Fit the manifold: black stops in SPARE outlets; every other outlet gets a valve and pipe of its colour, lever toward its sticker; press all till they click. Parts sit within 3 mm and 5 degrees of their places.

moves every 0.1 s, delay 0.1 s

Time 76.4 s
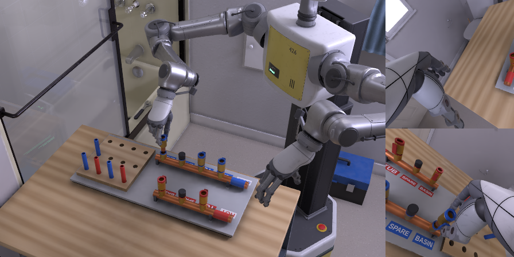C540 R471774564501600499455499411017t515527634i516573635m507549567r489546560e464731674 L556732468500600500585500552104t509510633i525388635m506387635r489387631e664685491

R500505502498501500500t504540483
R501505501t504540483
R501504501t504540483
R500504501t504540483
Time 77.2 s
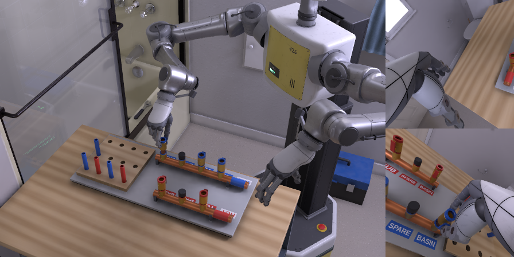C540 R471777564501600496454497411017t515527634i516573635m507549567r489546560e465735677 L556732468500600500585500552104t509510633i525388635m506387635r489387631e663686491

Rt504540484
R501502502t504540483
R501507502t504540483
R500513501t504540483
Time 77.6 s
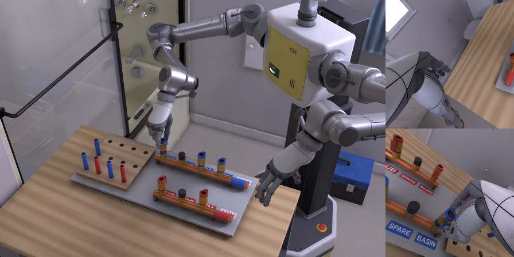C540 R471778564501600496454497411017t515527634i516573635m507549567r489546560e466736677 L556732468500600500585500552104t509510633i525388635m506387635r489387631e663686491

R500515501t504540484
R501517502t504540484
R500519501t504540483
R500520501t505540483
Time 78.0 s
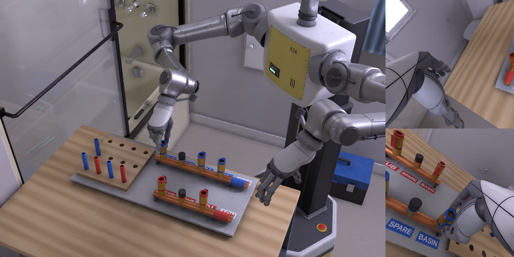C540 R471782564500600496454496411018t515526634i516572635m507549567r489546560e466739677 L556732468500600500585500552104t509510633i525388635m506387635r489387631e663686491

R500518502t505541483
Rt505541483
R501508502t505541483
R501504502t505541483
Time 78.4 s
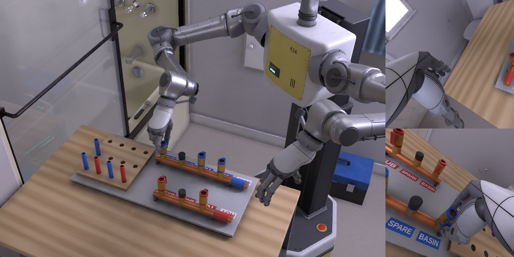C540 R471783564500600496454496411018t515526633i516572634m507549567r489546560e467739677 L556732468500600500585500552104t509510633i525388635m506387635r489387631e663686490

R501503501t505541484
Rt505541484
Rt505541483
Rt505541483
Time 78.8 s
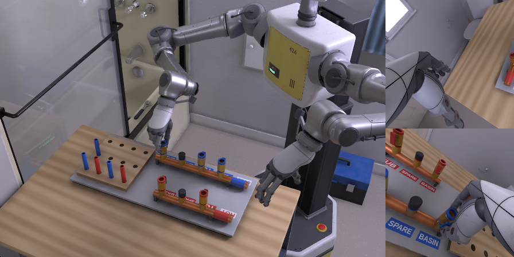C540 R471783564501600496454497412018t515526633i516572634m507549567r489546560e466739677 L556732468500600500585500552104t509510633i525388635m506387635r489387631e663686491

Rt503532489i505469488
Rt501511498i502489498
R501503501t500499500i497500500
R502501501i488502499
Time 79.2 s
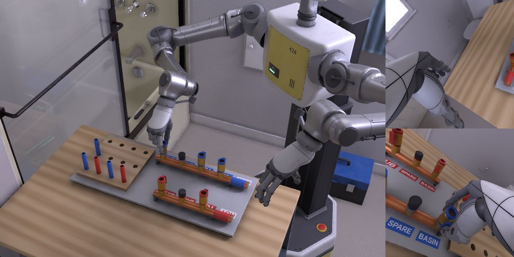C540 R471783564501600496453497412018t515526633i525572636m507549567r489546560e466739677 L556732468500600500585500552104t509510633i525388635m506387635r489387631e663686491

Rt500499500
R500498502i499500500
R500497502t500498500i500502500
R500494501t499494499i500507500m500499504r500499503
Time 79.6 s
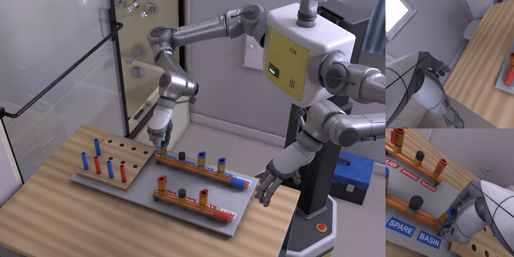C540 R471783564501600497454497411022t514523634i516575635m507549567r489546560e466739677 L556732468500600500585500552104t509510633i525388635m506387635r489387631e664686491

R500489501t499495500i500509500m500499506r500499506
R500480501t500497500i500506500m500499506r500499506
R500473501t500500501i500501501m500500507r500499506
R497471499m500500506r500499505e495478496
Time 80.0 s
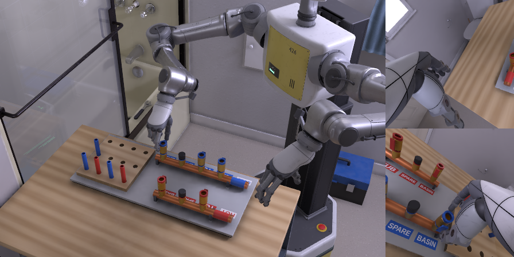C540 R471777564501600496454497411030t513518633i516583635m507547573r489545566e466737676 L556732468500600500585500552104t509510633i525388635m506387635r489387631e664686491

R491472494m500500505r500499504
R480479485500499500500t500501500i500499500m500500503
R471488476501497500500
R464497470501497500500
